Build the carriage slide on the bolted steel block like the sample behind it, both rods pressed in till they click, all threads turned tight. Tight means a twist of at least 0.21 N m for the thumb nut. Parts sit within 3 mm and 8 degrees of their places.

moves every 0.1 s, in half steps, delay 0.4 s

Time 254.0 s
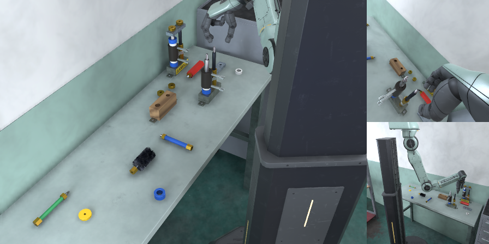C542 R526681570500600500404500527044t519524649i531588650m508588650r487549580e563649484

R546578551502518499500
R543580550504516499500
R541582544504516499500
R534578538502516499500
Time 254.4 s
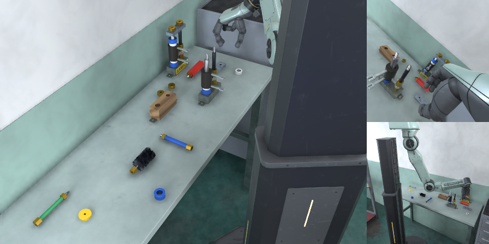C542 R538695582499600499408500539045t519524649i531588650m508588650r487549580e566647490

R530570531502514499500
R521554522503512497500
R512538515503508497500
R505520507502504499500
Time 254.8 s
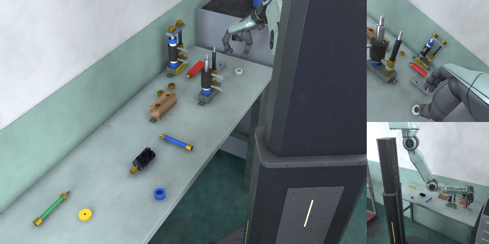C542 R547713593499600499413500550045t519524649i531588650m508588650r487549580e569644497

hold
hold
hold
hold
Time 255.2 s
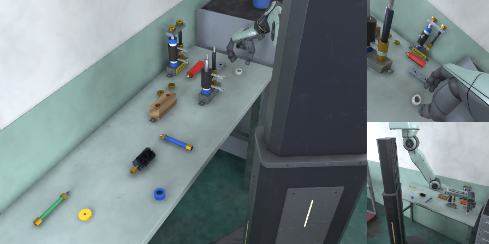C542 R551724597500600499417501556045t519524649i531588650m508588650r487549580e571641503

R495524493
R491546488t500503500i500497500m500499500
R492548490t500506500i500494500m500495500
R496536495502498499500
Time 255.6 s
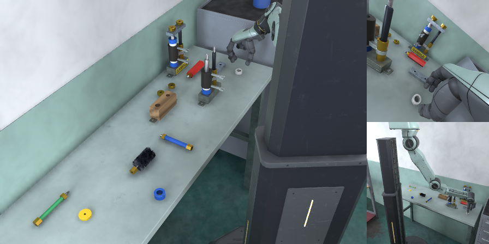C542 R551724597500600500418500557045t519524649i531588650m508588650r487549580e571641503

R499520496m500495500
R499506498t500502500i500498500m500499500
Rt501506499i499496499m500498499r500500497
Rt500499500i500499500m499500500r500499500
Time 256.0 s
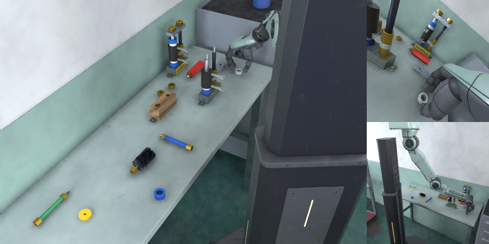C542 R550732595500600500417500556037t519528649i531584650m508585650r487549580e571640504

Rt500500501i500498500m500499500r500500501
R500502500t499502501i500496501m500497501
Ri500495500m500496500
R500502500t500507499i500494499m500495500
